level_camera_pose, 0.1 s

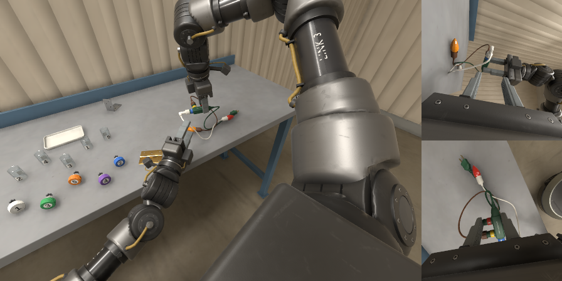R -26 365 598, 8 98 19, 31 16 -94, 39. L -73 380 476, 28 -22 94, -6 -97 -21, 45. Camera 486, 0 67 74, 100 0 0
R494591399508598519531516406039 L482595369528478594494403479045

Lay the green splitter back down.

R493593407503598519562513422000 L482595369528478593494403478045
